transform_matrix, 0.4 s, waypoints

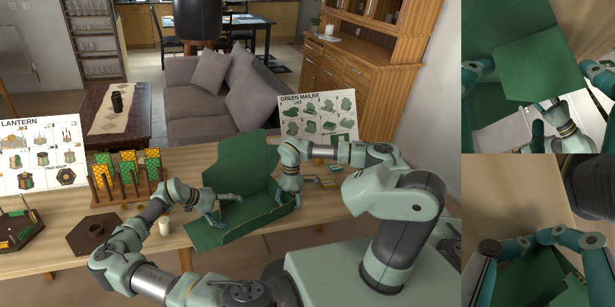R 530 -99 824, -18 -5 -98, -60 79 7, 12, tips 0 -8 143, 16 -2 138, -11 15 143. L 546 142 860, 14 -80 -58, 98 19 -2, 110, tips 0 62 147, 55 -33 146, -55 -32 147. Base. Camera -199 310 1605, 81 -19 -56, -22 -98 1
right matrix: -0.775 -0.605 -0.183 0.530 -0.606 0.794 -0.054 -0.099 0.178 0.069 -0.982 0.824; gripper: 0.012; thumb: 0.000 -0.008 0.143; index: 0.016 -0.002 0.138; middle: -0.011 0.015 0.143
left matrix: -0.130 0.981 0.144 0.546 0.562 0.193 -0.804 0.142 -0.817 -0.024 -0.577 0.860; gripper: 0.110; thumb: 0.000 0.062 0.147; index: 0.055 -0.033 0.146; middle: -0.055 -0.032 0.147
base: 0.000 0.000 0.000

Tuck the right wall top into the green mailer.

right matrix: -0.832 -0.551 -0.072 0.527 -0.550 0.835 -0.035 -0.092 0.079 0.011 -0.997 0.834; gripper: 0.026; thumb: 0.000 -0.017 0.144; index: 0.025 0.006 0.141; middle: -0.018 0.015 0.143
left matrix: -0.114 0.983 0.146 0.544 0.560 0.185 -0.808 0.140 -0.821 -0.010 -0.571 0.848; gripper: 0.127; thumb: 0.000 0.057 0.148; index: 0.086 -0.034 0.138
